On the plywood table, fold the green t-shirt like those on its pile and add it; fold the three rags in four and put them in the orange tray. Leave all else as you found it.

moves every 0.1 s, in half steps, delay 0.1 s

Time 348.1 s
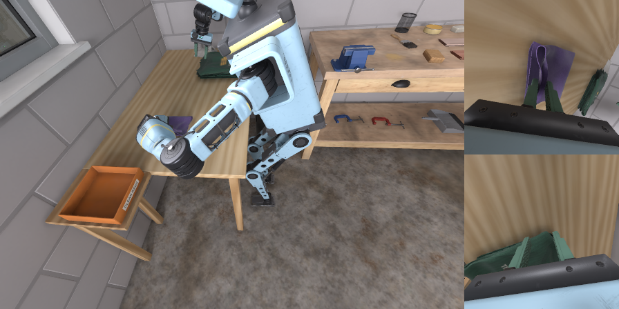C551 R443627539474597503404474511044e509571595 L408665429502574567509433574016e455608334

L493480444487500501509
L493464455478500501500
L498452477470500502504
L503444497467500504500
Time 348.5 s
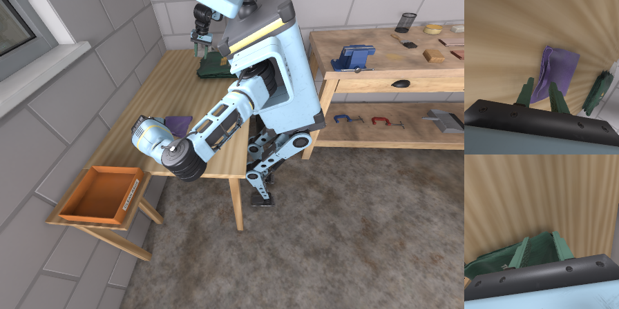C551 R443626538474597503404474511044e509571595 L407661418502580560509440579031e457603330

L507444510467500504503
L507456521469500503500e460460533
L507470532469500503503
L507482545471500504500
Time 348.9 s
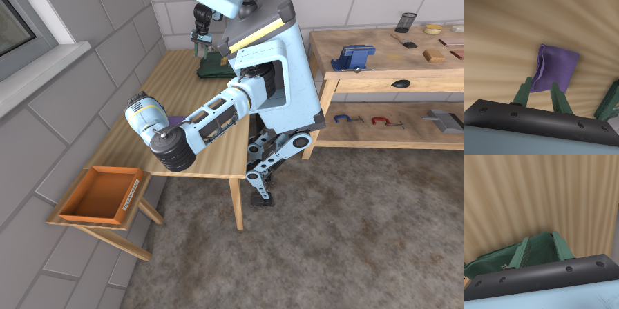C551 R443627539474597503404474511044e509571595 L408650420499592539510461592038e451594334

L505488557475502502500
L503494557479502503500
L503496551484500503503
L504498538489500500500
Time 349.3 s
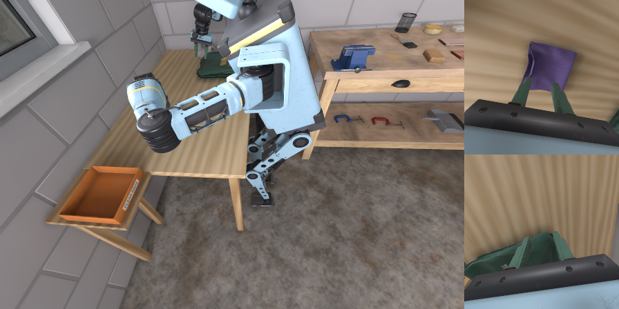C551 R443627539474597503404474511044e509571595 L409647430497598521512480597041e441590348

L503498527494500501500
L503500516496500500500
hold
hold
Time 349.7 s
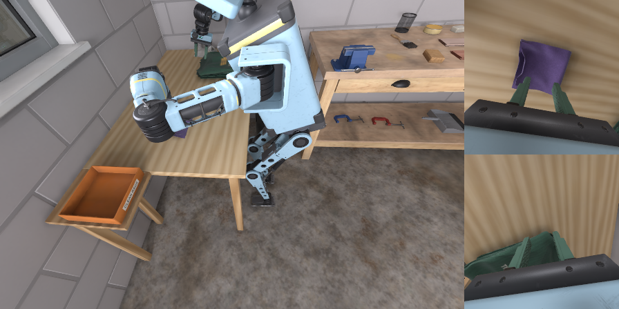C551 R443627539474597503404474511044e509571595 L409646437496599514512486598044e436589356

hold
L501504513498500501500
L503508527494500501500
L506514539489500500500
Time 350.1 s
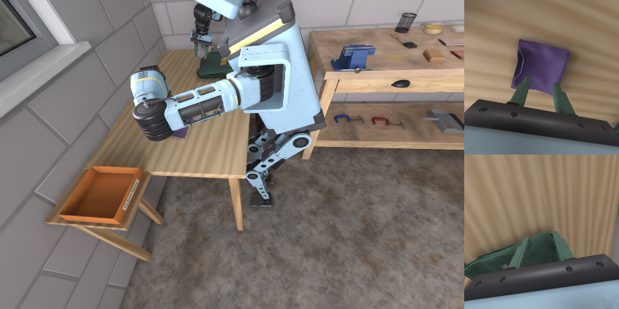C551 R443626538474597503404474511044e509571595 L410647439496599513512487599044e436589357

L507518545487500501500
L508526547485500500500
L507532545485500500497
L506538539483500501500e488504571
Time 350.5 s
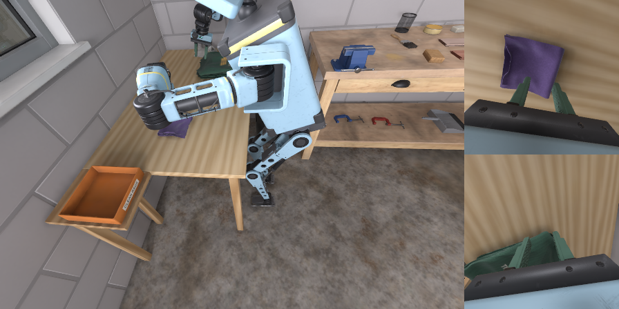C551 R443627539474597503404474511044e509571595 L411652448496600503512498599044e432590370

L505544535483500501500
L503548527486500502500
L504552518487500501500
L501546508
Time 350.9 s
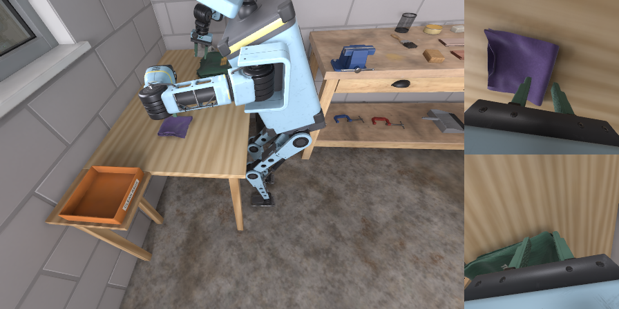C551 R443627539474597503404474511044e509571595 L412661455496599491512510599041e430593385

L501542502496500502500
L499532498
L501522497
L499512498
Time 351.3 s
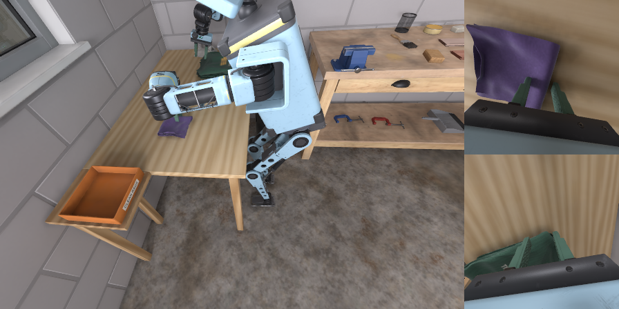C551 R443627539474597503404474511044e509571595 L412670455495599488511513599041e430597389

L499506498500500500496
L498506496
L499506494499500498492
L499506492
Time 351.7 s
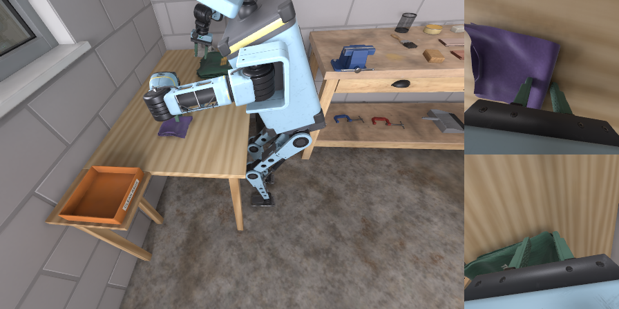C551 R443627539474597503404474511044e509571595 L412670455495599489512511599032e430598388

L499506487498500501493
L498506486
L499504487496500502493
L497504488
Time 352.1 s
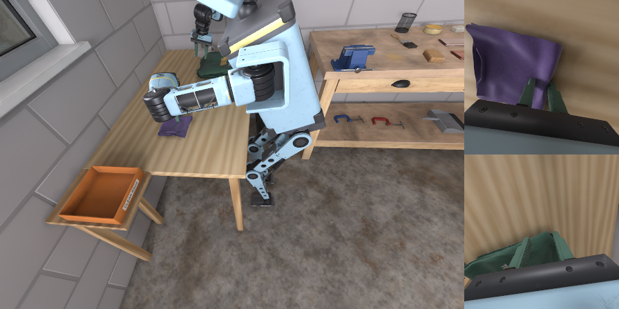C551 R443627539474597503404474511044e509571595 L412670454495599489512511599020e430598387

L498504490497500499494
L497504488
L498504490500500500493
L500504489500500500493
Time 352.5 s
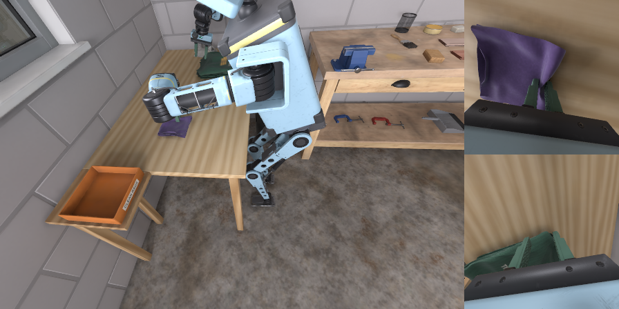C551 R443627539474597503404474511044e509571595 L412670453495599489512512599009e430598386

L500504489
hold
hold
L500504496
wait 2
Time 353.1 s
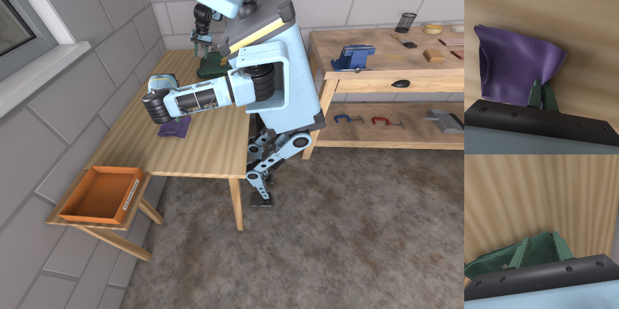C551 R443627539474597503404474511044e509571595 L412670451495599489512512599006e431598385

hold
L499486494
L498466490504500500500
L496442486509502500495
L498430481508502499500
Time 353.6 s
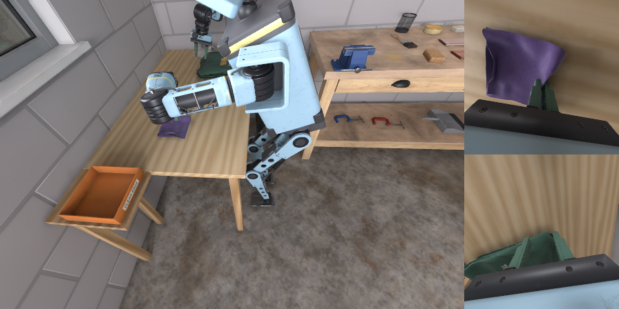C551 R443627539474597503404474511044e509571595 L411665450495599491512510599005e430596383

L496424476506506499500
L494426472506510499500
L489428465506512499500
L489430459506514499500e511460451
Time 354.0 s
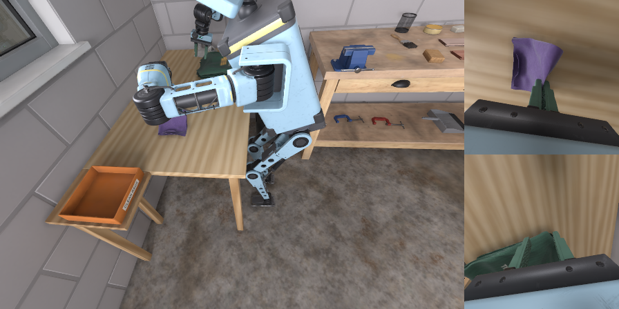C551 R443627539474597503404474511044e509571595 L410649445495600497517504598004e431589373

L489436455505516502500
L485440452503520503500
L480446445500524504500
L477446442498526505500
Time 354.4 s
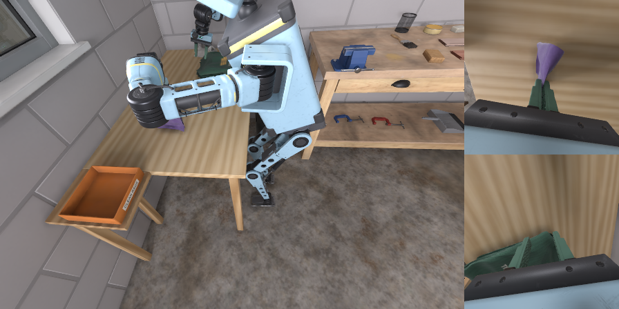C551 R443627539474597503404474511044e509571595 L408635434493600501530501595004e434581362

L475452439497526508500
L473454438497526508500
L472460436497528508500
L468464433497528508500
